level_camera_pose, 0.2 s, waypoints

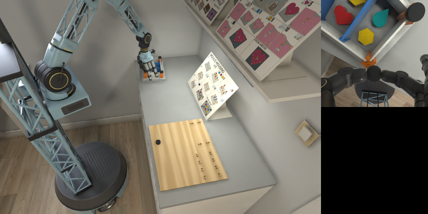R -109 870 1251, 0 100 -1, 66 -1 -75, 24, tips 0 -26 158, 30 99 175, 0 22 159, -30 97 176. Camera 966, 1 71 70, 100 -1 0
R473718563500600499566499425024t500500500i500500500m500500500r500500500

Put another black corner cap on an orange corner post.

R472720566500600500566500425010t500504498m500494498
